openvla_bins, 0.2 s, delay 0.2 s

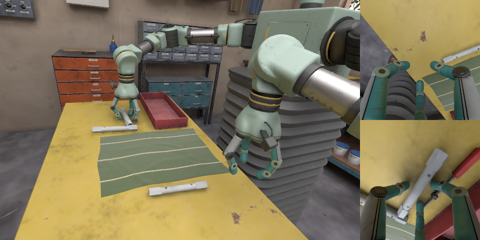R -225 -18 835, -8 90 42, 90 -11 42, 50, tips 0 -33 146, 29 17 147, -29 17 146. L 155 108 455, -8 90 42, -93 8 -35, 50, tips 0 33 147, 28 -17 147, -28 -16 147. Base. Camera 373, 8 -90 -42

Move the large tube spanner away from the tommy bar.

128 130 128 128 128 128 33 128 134 128 123 126 128 132 126 128 128 128 128 128 128 128 89 128 128 128 128 128 128 128 128 128 128 128 128
